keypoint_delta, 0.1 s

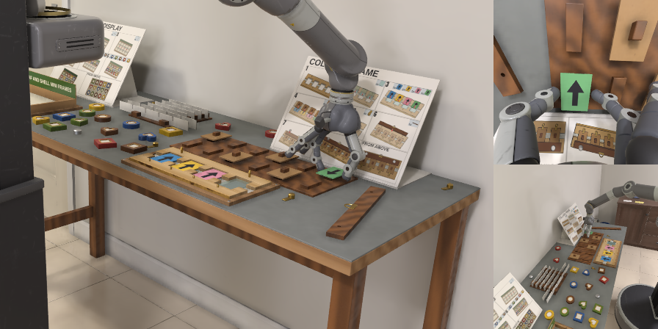R 257 510 1549, 0 100 0, -74 0 67, 58, tips 0 -42 176, 30 125 157, 0 40 178, -30 125 157. Base. Camera 539, 2 32 95, 100 -6 0

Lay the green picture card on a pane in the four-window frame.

R500501500493500507508500493t500505500i500500500m500495500r500499501
